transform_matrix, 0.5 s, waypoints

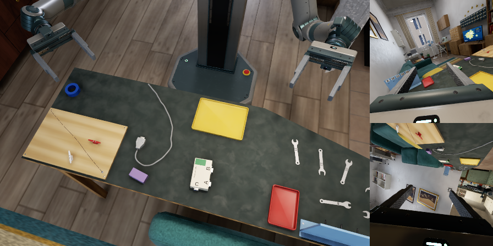R 617 -345 237, 52 85 -10, -85 52 -6, 123. L 521 383 234, 95 -31 -4, -31 -93 -19, 100. Camera 1043 179 900, -43 -16 -89, -28 96 -4
right matrix: 0.000 -0.852 0.524 0.617 -0.120 0.520 0.845 -0.345 -0.993 -0.063 -0.102 0.237; gripper: 0.123
left matrix: -0.018 -0.312 0.950 0.521 -0.196 -0.930 -0.310 0.383 0.980 -0.192 -0.045 0.234; gripper: 0.100

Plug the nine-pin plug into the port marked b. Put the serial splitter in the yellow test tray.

right matrix: 0.211 -0.916 0.342 0.634 -0.389 0.242 0.889 -0.302 -0.897 -0.320 -0.305 0.211; gripper: 0.110
left matrix: -0.473 -0.290 0.832 0.558 -0.092 -0.923 -0.374 0.302 0.876 -0.253 0.410 0.294; gripper: 0.090
